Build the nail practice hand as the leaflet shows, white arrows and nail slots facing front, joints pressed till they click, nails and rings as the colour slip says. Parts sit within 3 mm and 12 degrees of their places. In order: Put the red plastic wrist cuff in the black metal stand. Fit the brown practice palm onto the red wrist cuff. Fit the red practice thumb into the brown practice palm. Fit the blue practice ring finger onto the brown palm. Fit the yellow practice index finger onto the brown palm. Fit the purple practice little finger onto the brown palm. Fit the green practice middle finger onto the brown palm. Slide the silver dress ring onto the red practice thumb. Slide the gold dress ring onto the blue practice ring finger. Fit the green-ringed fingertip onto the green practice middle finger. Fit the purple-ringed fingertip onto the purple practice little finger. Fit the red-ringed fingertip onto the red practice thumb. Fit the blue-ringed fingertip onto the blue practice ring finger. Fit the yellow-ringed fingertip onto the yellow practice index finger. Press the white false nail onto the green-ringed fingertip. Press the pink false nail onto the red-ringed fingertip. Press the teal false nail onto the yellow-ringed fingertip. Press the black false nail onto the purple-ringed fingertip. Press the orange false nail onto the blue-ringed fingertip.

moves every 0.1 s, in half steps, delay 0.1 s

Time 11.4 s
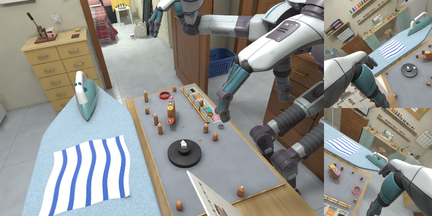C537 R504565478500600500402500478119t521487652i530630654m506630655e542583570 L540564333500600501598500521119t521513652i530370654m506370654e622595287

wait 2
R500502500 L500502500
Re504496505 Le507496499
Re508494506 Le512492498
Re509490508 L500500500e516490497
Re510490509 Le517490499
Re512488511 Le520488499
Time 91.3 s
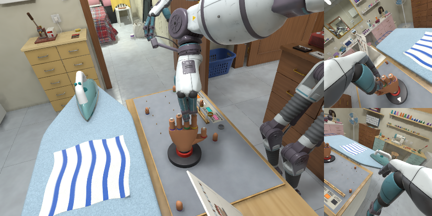C537 R495576511512597477410500456119t521486652i530630654m506630654e595549610 L509595367500600499500501600003t522460653i524428655m509444579e588504321

hold
L500504500
L500508500
L500512500
L500512500
hold
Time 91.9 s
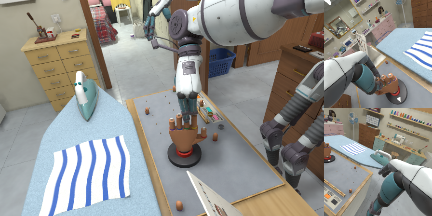C537 R496576511511597477410500456119t521486652i530630654m506630654e595549610 L509596367499600499500501600003t522460653i524428655m509444579e588505321

hold
L499504498
L500496500
hold
Lt503483495i503516494
Lt501494498i501506498
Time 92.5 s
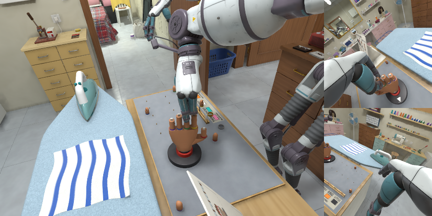C537 R495577510512597477410500456119t521486652i530630654m506630654e595549610 L509595367500600499500501600003t522460653i524428655m509444579e588505321

Lt500501500i500499500
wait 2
Lt500501500i500500499
Lt500503500i499498500
Lt500507500i498491500m500502503
Lt500508500i498488500m500501504
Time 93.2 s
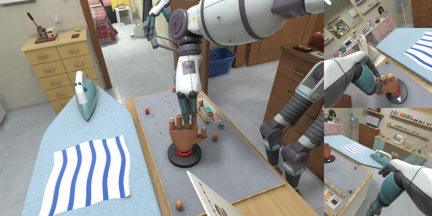C537 R495576511511597477410500456119t521486652i530630654m506630654e595549610 L509595367500600499500501600009t521464653i524424655m509444579e588505321

Lt500505500i499492500m500501509
hold
Lm499500508
Lm499500503
Lm500500503
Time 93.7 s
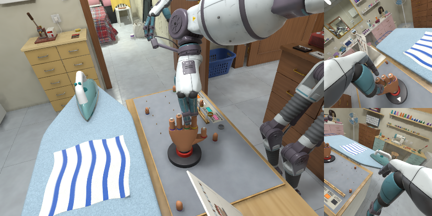C537 R495577511512597477410500456119t521486652i530630654m506630654e595549610 L509595367500600499500501600019t521470653i522414655m509446590e588505321

Lm500500503
hold
hold
L500480500
L500460500
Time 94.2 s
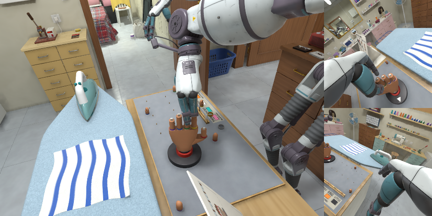C537 R495577511512597477410500456119t521486652i530630654m506630654e595549610 L509594367500600499500501600019t521470653i522414655m508446593e588504321

L500450500e508470504
L500458500
L500472500
hold
hold
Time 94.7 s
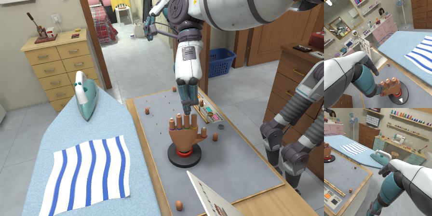C537 R496577511512597477410500456119t521486652i530630654m506630654e595549610 L509585367500600499500501600019t521470653i522414655m508446593e590500321

hold
hold
L500498500t500504501i499494501
Lt500517503i499479502
Lt500532501i499467500
Lt500536498i500468498
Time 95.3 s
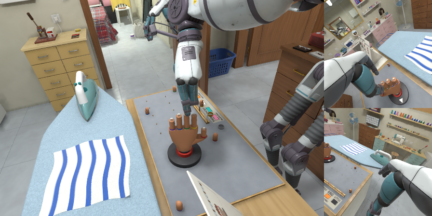C537 R495576511511597477410500456119t521486652i530630654m506630654e595549610 L509585367500600499500501600037t521481655i521400657m508446593e590500321

Lt500527496i500477496
hold
hold
hold
L510494509500512500500t500494501i500501500
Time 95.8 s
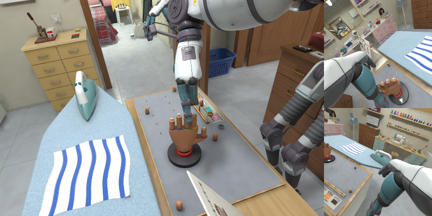C537 R495577511512597477410500456119t521486652i530630654m506630654e595549610 L509585367500600499500501600084t521513652i521371653m508446593e590500321

L524492519500526500500t500491501i500504501
L541498534500544500500t500488501i500507502
L554512543500558500500t500489500i500509501e538492468
L562520550500568500500t500489500i500511501e545496463
L565522550503572500500t500490500i500511500e552502457
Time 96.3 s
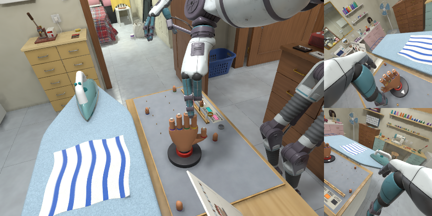C537 R495576511512597477410500456119t521486652i530630654m506630654e595549610 L518586374500600498534502594065t521499653i521381655m508446593e598498315

L566532552503572500500t500491499i500510500e551512455
L563540551503570500500t501490494i500510500e545518460
L558564548502564499500t502488486i500510494e530532467
L551580543502558499500t502489482i501511488e523546468
L543588537503550500500i503510483e514548476
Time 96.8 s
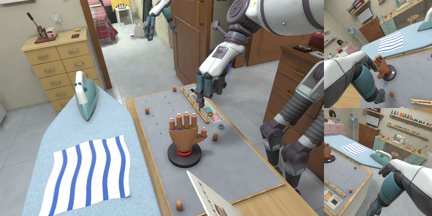C537 R496577510512597477410500456119t521486652i530630654m506630654e595549610 L534597387500600499581501558037t523480644i522399651m508446593e606503306

Re500504500 L540596532504544499500t501494493i503509486e509554480
L534596529504542499500t500494498i502508493e506562485
L534600529503540500500i500503498e511588475
L532598526503536500500t500499500i500504500e511588478
L528596521503530500500e512592483
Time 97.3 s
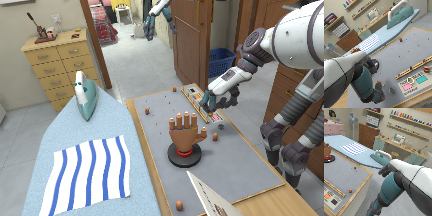C537 R495577511511597477410500456119t521486652i530630654m506630654e595549610 L544621395500600499597500523022t524471633i525411635m508446593e607521301

L515572511501520502500t500499500e516580484
L508558504t500499499i500502499
L502532499t501495498i501505498m500500497
L500512500503500500500t500499500i500501500m501500500
Lt500498500i500502500m500500499
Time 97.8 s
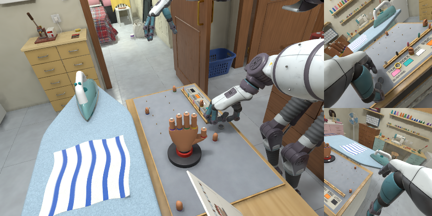C537 R495576510511597477410500456119t521486652i530630654m506630654e595549610 L547635397500600500599500511017t524469632i526417634m508446591e609533300

Lt500501501i500497501m500500502
L500502500500500500500
L500514497m500500501
L502526496
L502530496
